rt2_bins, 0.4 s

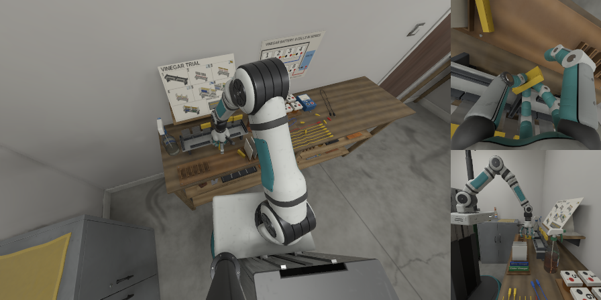R 541 161 112, 4 0 -100, 28 96 1, 16, tips 0 -9 147, 58 -19 147, 11 16 149, -10 16 150, -58 -19 147. Base. Head -5 58. Camera 11 182 892, 52 -5 -85, -9 -100 0

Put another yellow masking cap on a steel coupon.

0 160 180 172 139 123 45 255 128 128 128 128 128 128 128 128 128 128 128 128 128 128 128 128 128 128 128 128
